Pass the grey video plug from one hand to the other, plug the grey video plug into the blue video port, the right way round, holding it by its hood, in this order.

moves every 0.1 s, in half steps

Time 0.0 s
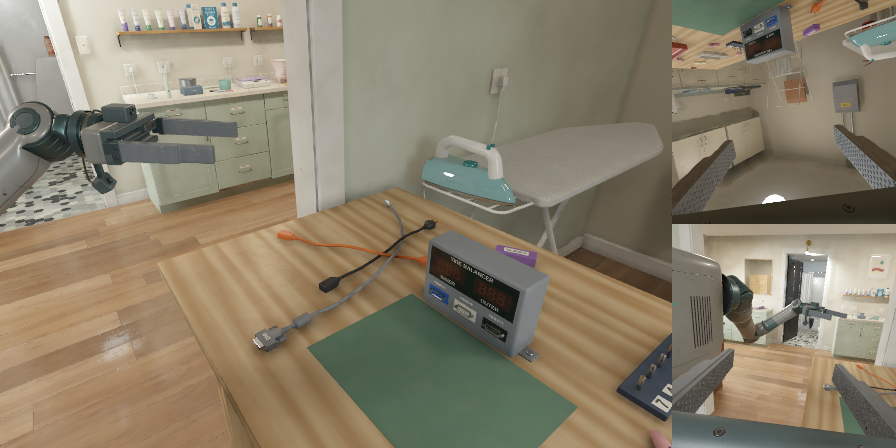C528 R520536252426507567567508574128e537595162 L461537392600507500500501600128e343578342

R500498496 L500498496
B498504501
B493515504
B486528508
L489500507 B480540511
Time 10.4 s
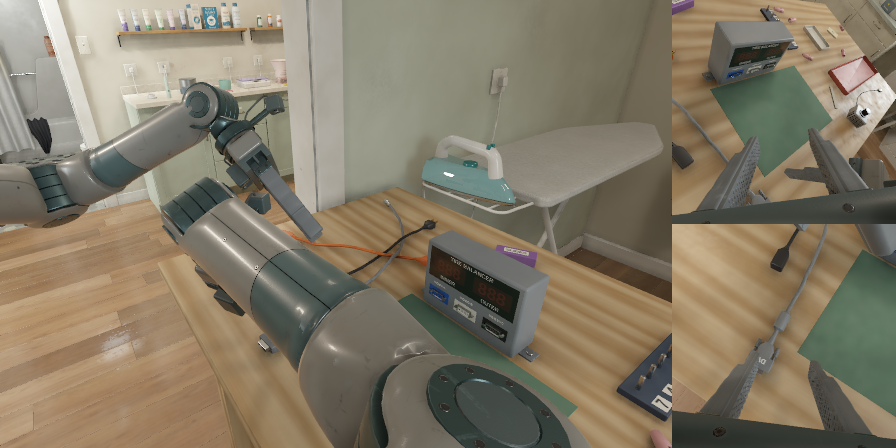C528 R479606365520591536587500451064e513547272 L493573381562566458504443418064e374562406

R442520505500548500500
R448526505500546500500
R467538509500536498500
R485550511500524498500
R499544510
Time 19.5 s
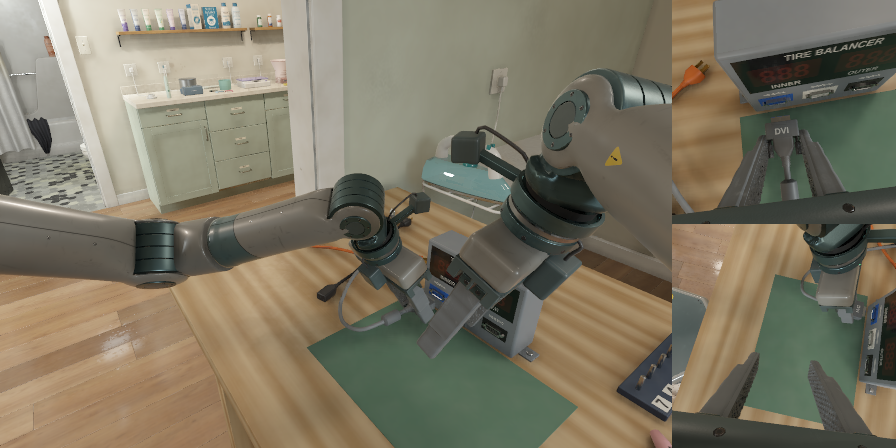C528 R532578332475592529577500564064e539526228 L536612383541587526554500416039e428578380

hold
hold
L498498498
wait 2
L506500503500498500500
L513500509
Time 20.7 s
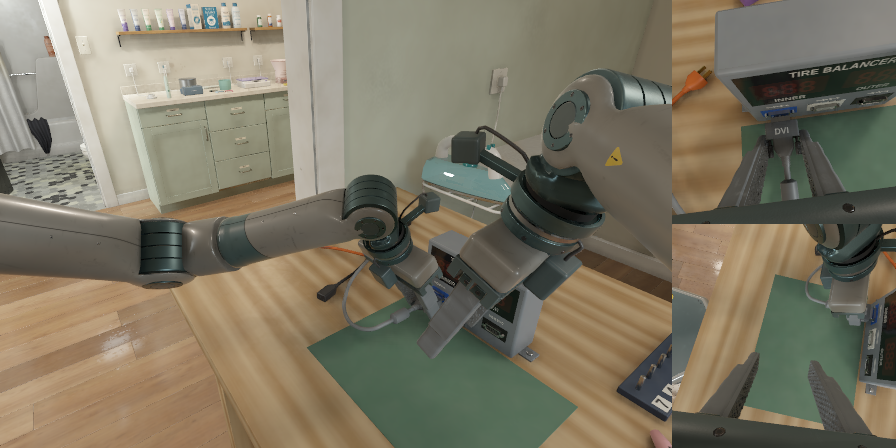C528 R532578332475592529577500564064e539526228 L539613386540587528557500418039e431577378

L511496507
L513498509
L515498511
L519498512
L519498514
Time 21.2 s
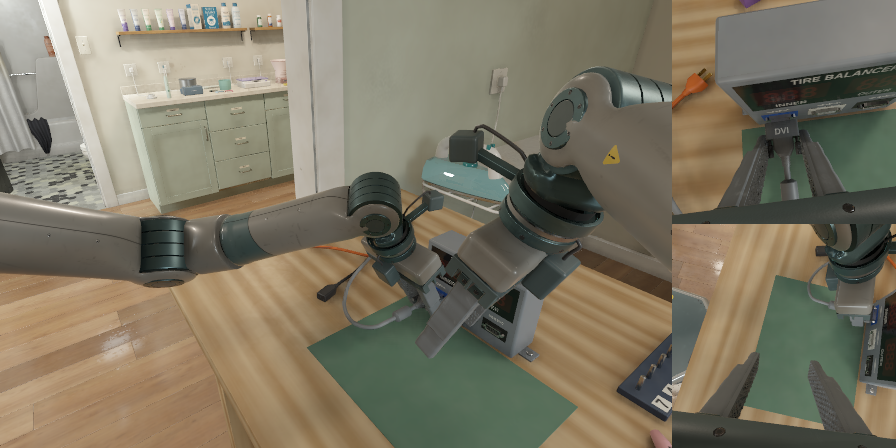C528 R531578332475592529577500564064e539526229 L541613386539588528558500418039e433576378

L519498514
hold
L507498505
L500498500
L498498498
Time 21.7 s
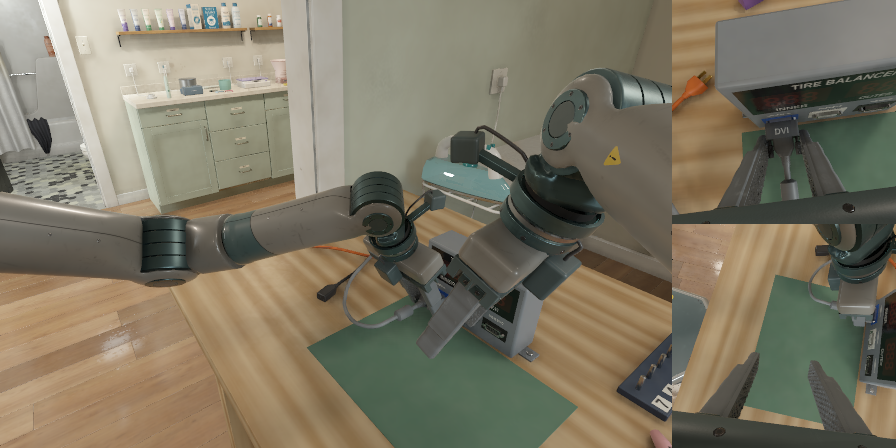C528 R532578332475592529577500564064e539526229 L541613387539588528558501418039e433575377

L496498496
hold
hold
hold
hold
hold
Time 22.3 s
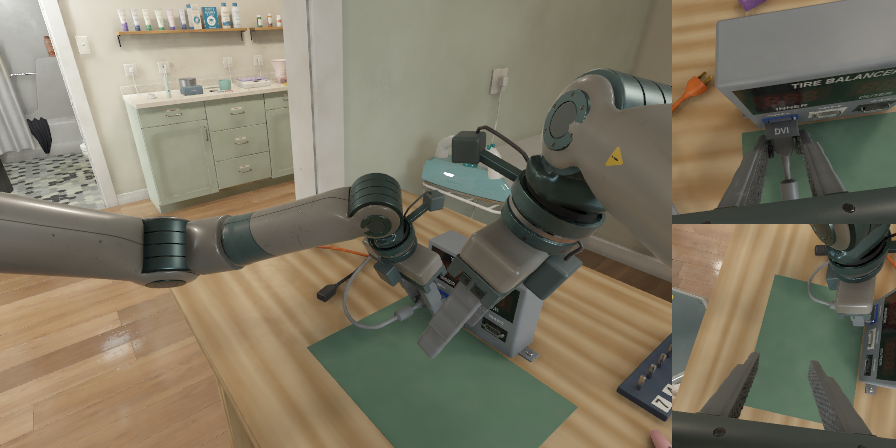C528 R532578332475592529577500564064e539526228 L541613387540587529557500418039e433576378

L498498496500500500525
L496496498
L491480495
L483462489e501486510
L474438480e501480516
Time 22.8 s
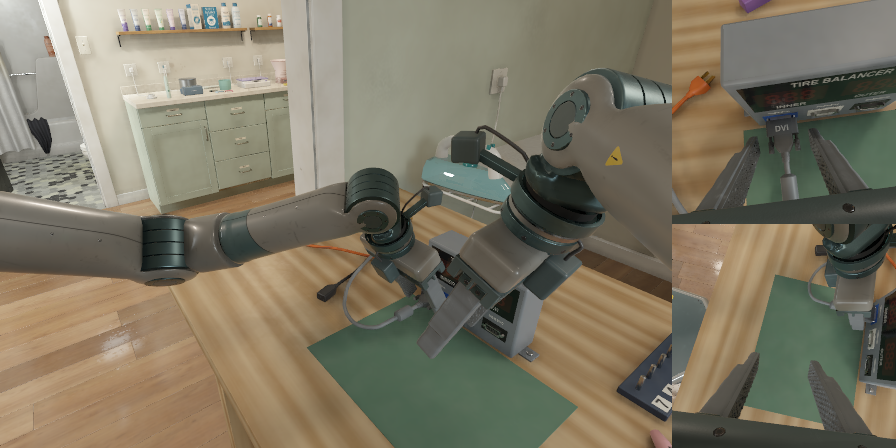C528 R532578332475592529577500564064e539526228 L540611386540587528557500418064e432576378

L466420475
L459408472
L461404471
L466414475
L472430478
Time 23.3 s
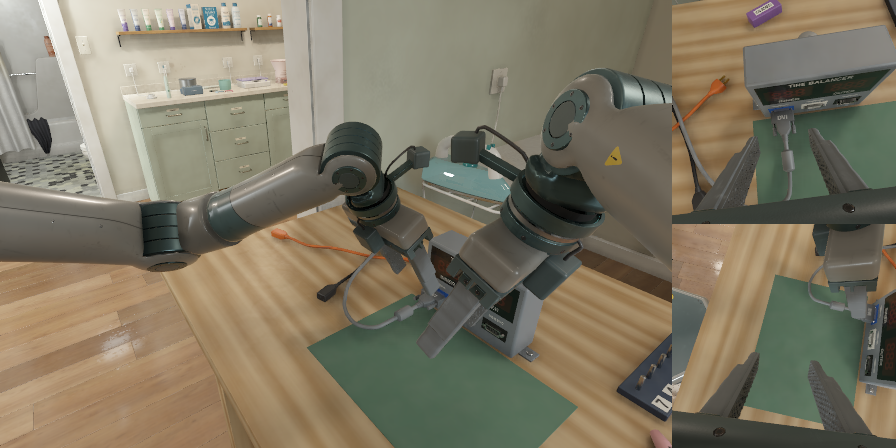C528 R532578332475592529577500564064e539526228 L533593381540587529557500418064e432571382

L481454488
L489474493
hold
hold
hold
L488500521500494500486
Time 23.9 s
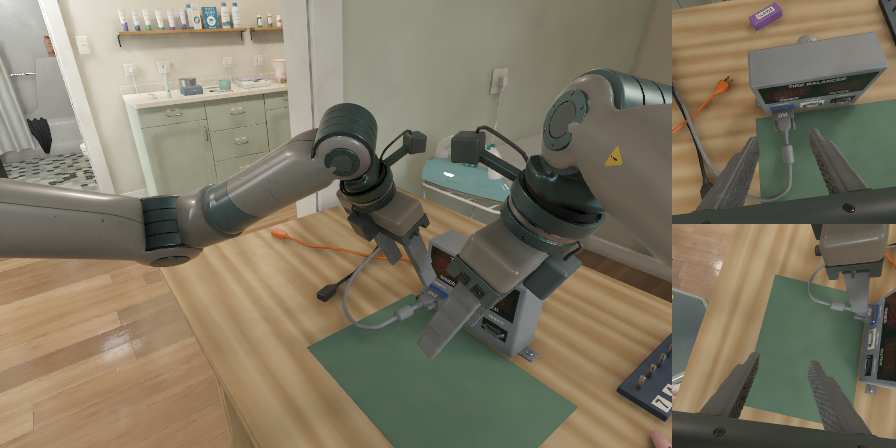C528 R532578332475592529577500564064e539526229 L531589380540587528557500418064e433569383

L476506548500488500500
L459512584500482500500
R498498498 L448516609500476500500
L441518628500472500500
L440520634500472500500e443492539
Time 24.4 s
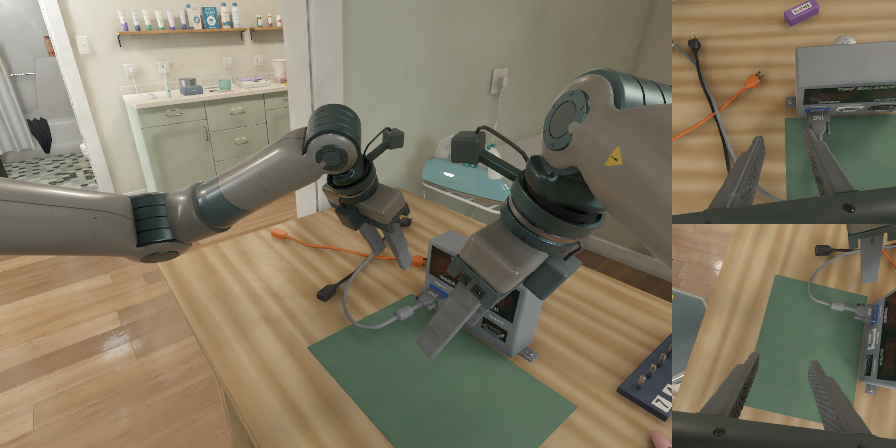C528 R532578332475592529577500564064e539526228 L524591396536587533567500426050e425570388

L442522638500472500500
L444522638500472500500
L450524639500470500500
L454526641502470500500
L461528642502472500500
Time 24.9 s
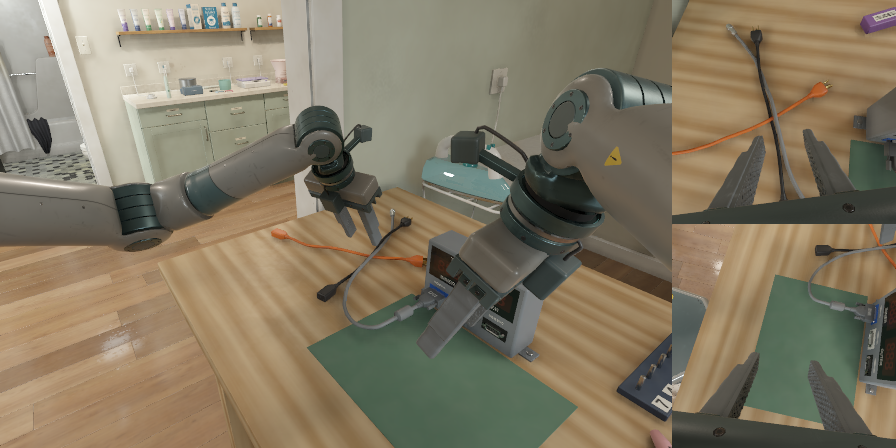C528 R532578332475592529577500564064e539526228 L515596421529588538579500439050e415568394

L464528642502472500500
L468528641502472500500
L470528637502474500500
L475526621502478500500
L480520596502482500500
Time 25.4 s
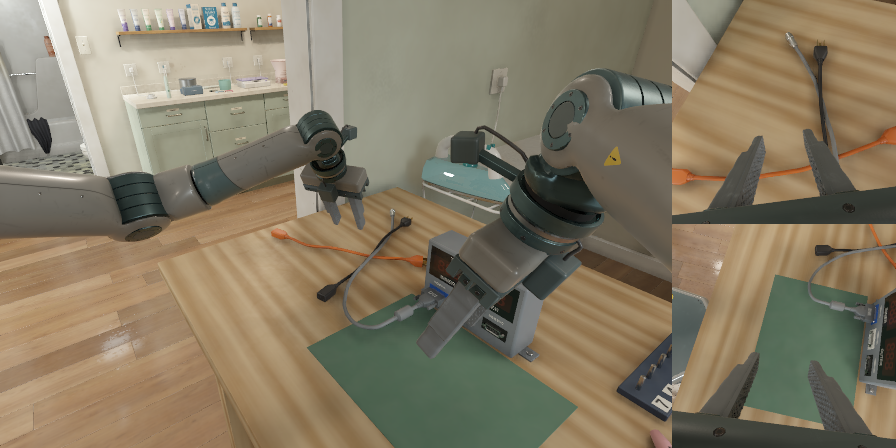C528 R532578332475592529577500564064e539526228 L508602450521588543589500455050e415564396

L487510559502488500500
L495504529
hold
L500496500
hold
hold
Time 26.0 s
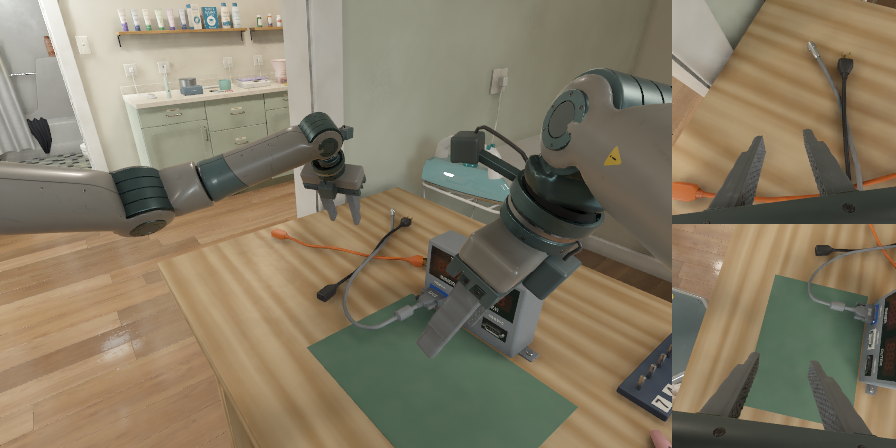C528 R532578332475592529577500564064e539526228 L506605460518587545592501461050e417562396

hold
B501501499
B505507494
B513519485
B522532475
B528540468
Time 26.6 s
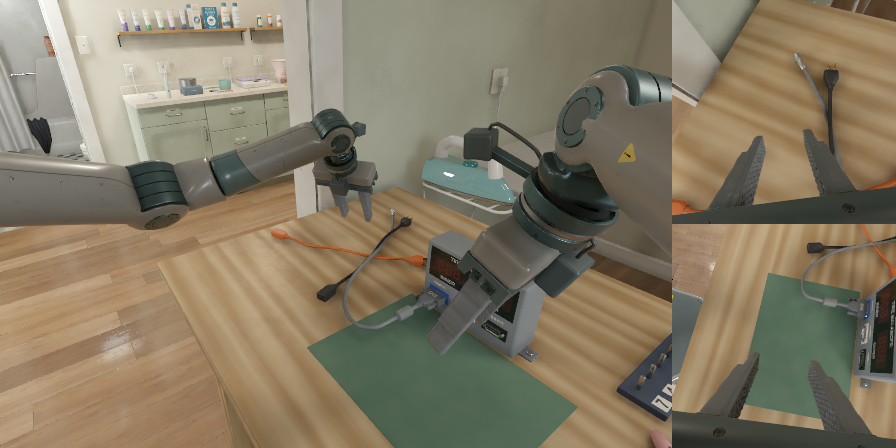C528 R535578333476592530579500562064e539526231 L513603462520587545591501458050e424562404

B531543465
B530542466
B525535471
B517524480
B507511491
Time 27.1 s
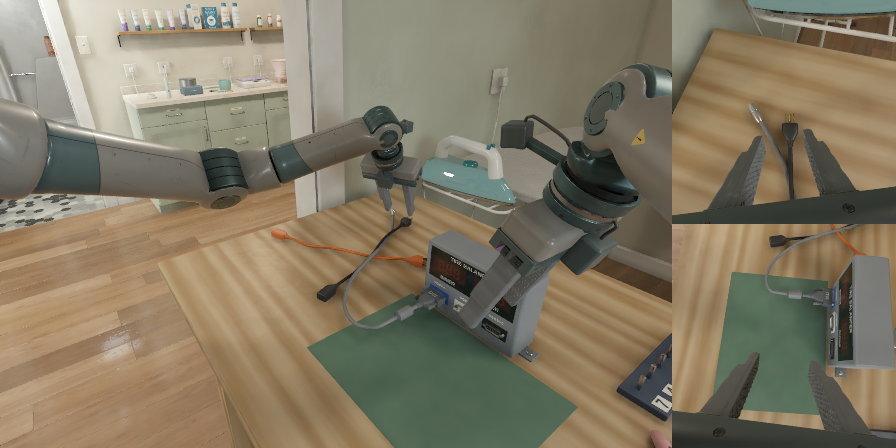C528 R548579343480593532586500552064e539526238 L543606473525588541585501448050e444562423

hold
hold
hold
hold
hold
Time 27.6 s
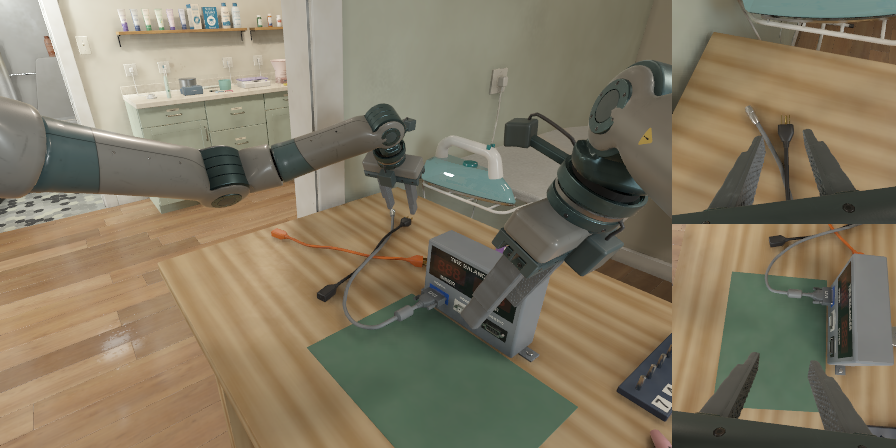C528 R548578342480592533586500552064e539526238 L543605472525587542585501447050e445562424

hold
hold
hold
hold
hold
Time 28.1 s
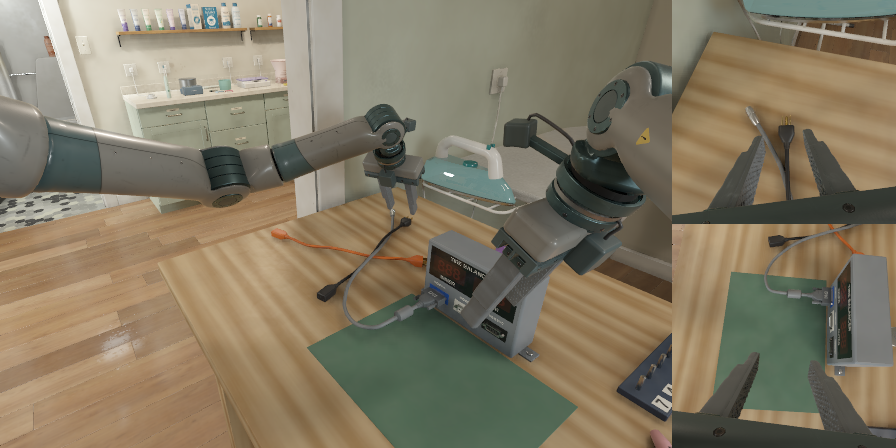C528 R548578343480592533586500552064e539526239 L543605473525587542585501447050e444562424

L505512506500506500488
L511526513502510498500
L520548522502516498500
L524560526502516498500
L520554522502512498500
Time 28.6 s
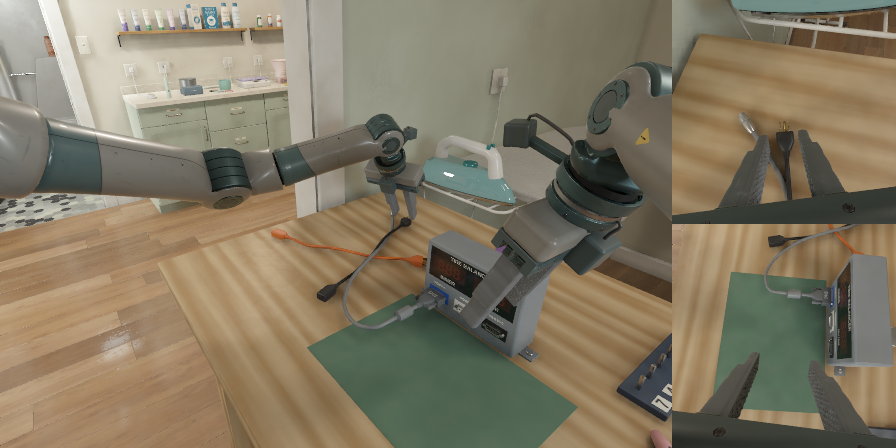C528 R548578343480592533586500552064e539526239 L546611476528587540581500442038e446563423

L513536515
hold
hold
hold
L498498498500500500481
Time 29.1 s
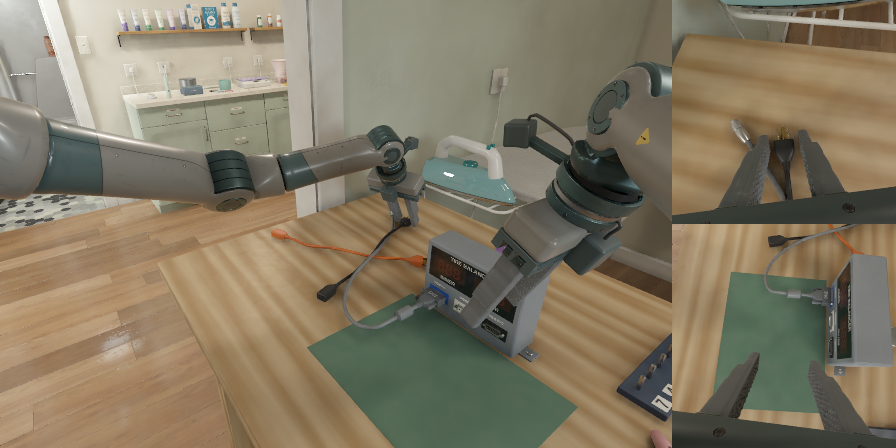C528 R548578343480592533586500552064e539526239 L547616478530587540579500439038e447564421

hold
hold
hold
L500494498
L506484495502502500493
L513474493502504500504
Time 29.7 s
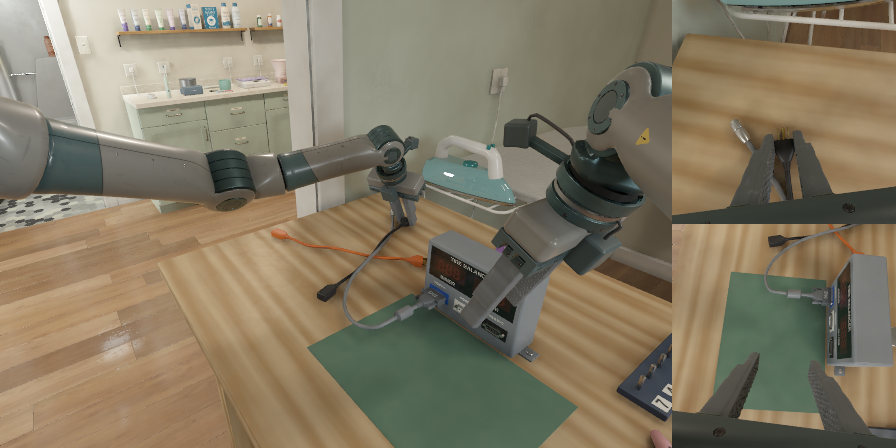C528 R548578343480592533586500552064e539526239 L548616478530587540579500439025e447563421

L531470485500510500500
L548474478500516500500
L562488470500520500500
L566500470500520498500
L552514475500516498500
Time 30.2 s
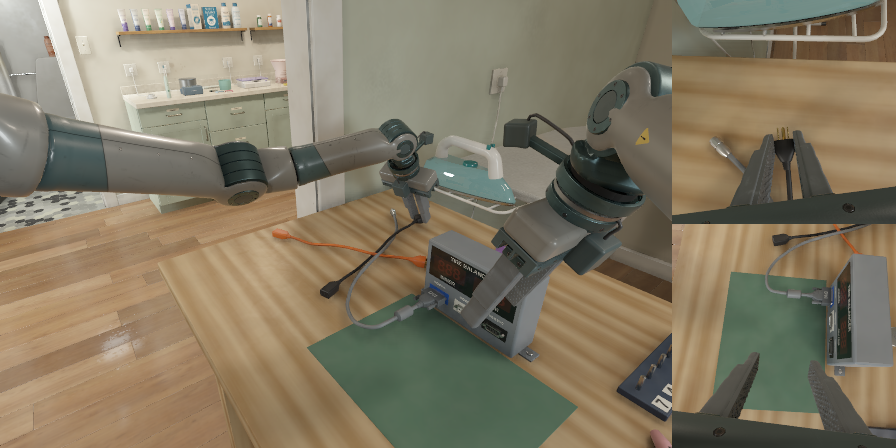C528 R548578343480592533586500552064e539526239 L557613474534587536573500431025e455559418

L537520483
L519518488502506500500
L507508493502502500524
hold
hold
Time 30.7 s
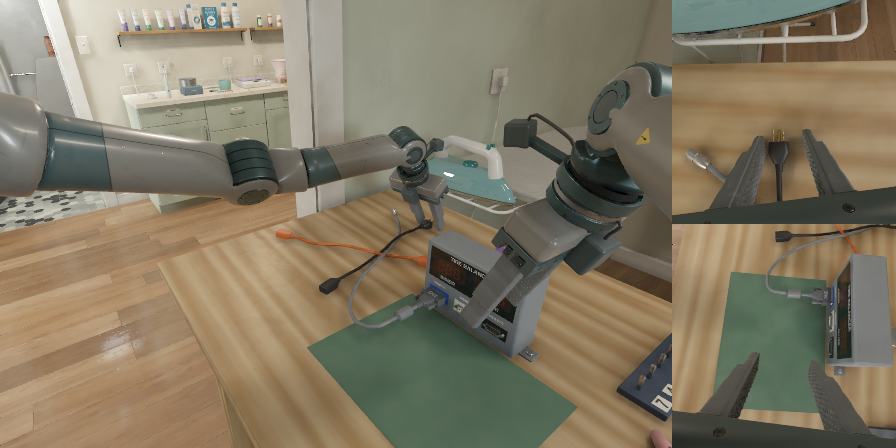C528 R548578343480592533586500552064e539526239 L562616473536587535570500428049e459557414

hold
L495494494
L489474489
L478450480
L467418469
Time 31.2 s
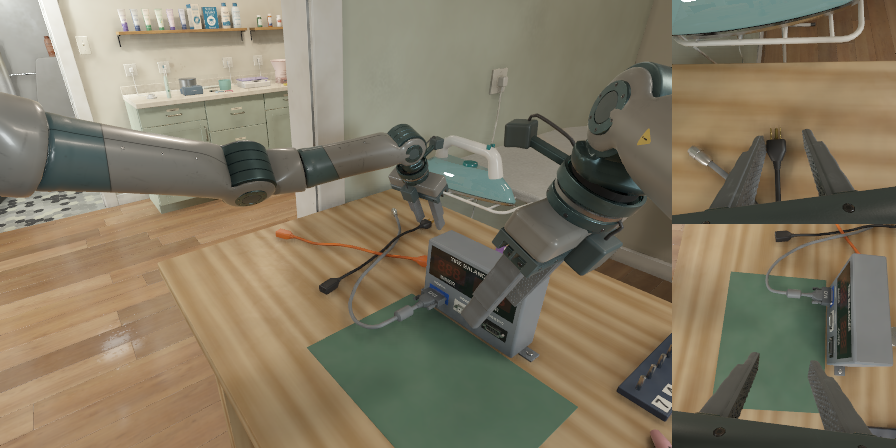C528 R548578343480592533586500552064e539526239 L561613471536586535570500428049e457558416

L458396462
L458394462e463490535
L465406467
L476438478
hold
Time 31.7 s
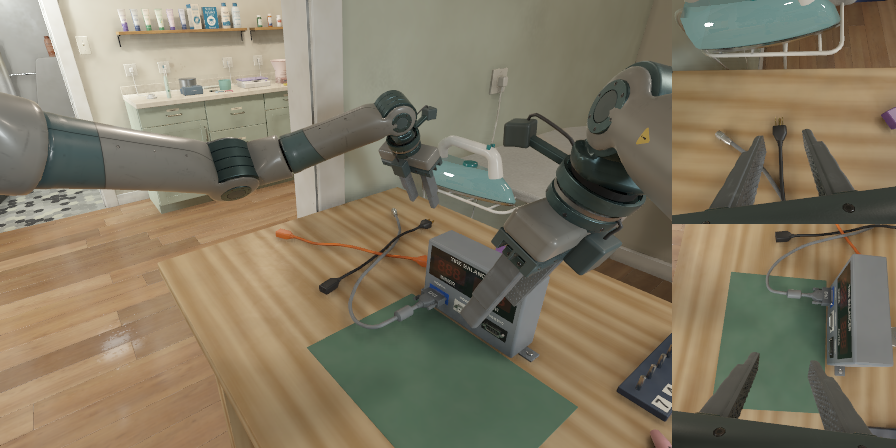C528 R548578343480592533586500552064e539526239 L554596465536586536570500428049e449558423

hold
hold
hold
hold
hold
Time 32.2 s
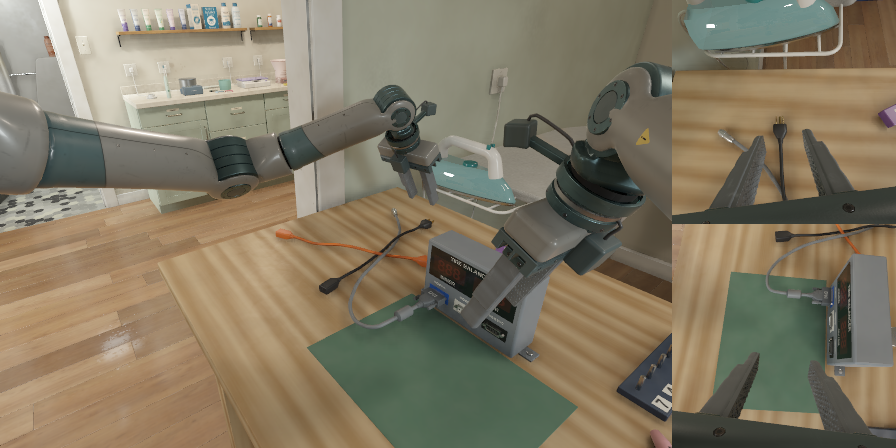C528 R548578343480592533586500552064e539526239 L554594465536587535570500428049e449558423

hold
hold
hold
hold
hold
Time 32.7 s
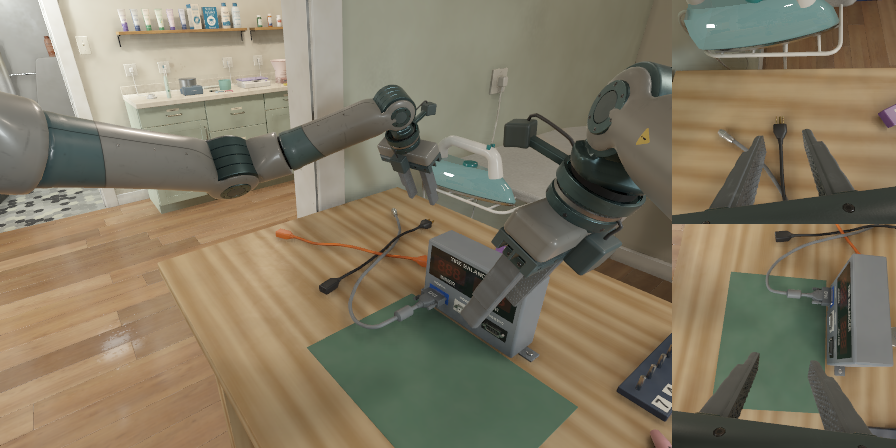C528 R548578343480592533586500552064e539526239 L554594465536587535570500428049e449557423

done
